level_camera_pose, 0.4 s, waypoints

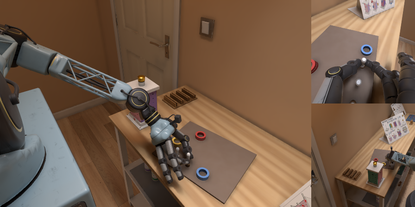R 98 604 514, 64 65 -42, -51 -4 -86, 4, tips 0 -15 175, 30 103 172, 0 12 177, -30 101 174. Base. Camera 1474, -2 57 82, 100 3 0
R524651378564565458449496414004t500500500i500500500m500500500r500500500 B500500500

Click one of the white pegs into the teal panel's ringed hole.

R524642380564565458449496414000t500513494i500495503m500479490r500499501
